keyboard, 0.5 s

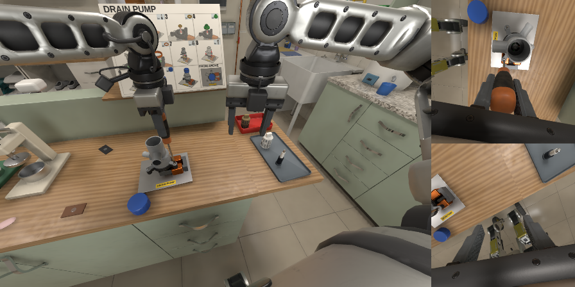R 77 221 279, 0 100 0, 100 0 -7, 66. L -146 246 318, -1 100 -2, -13 2 99, 29. Base. Head -20 44. Camera 473, 0 69 72, 100 0 0

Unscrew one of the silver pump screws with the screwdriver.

L> d2 w1 q64 x29
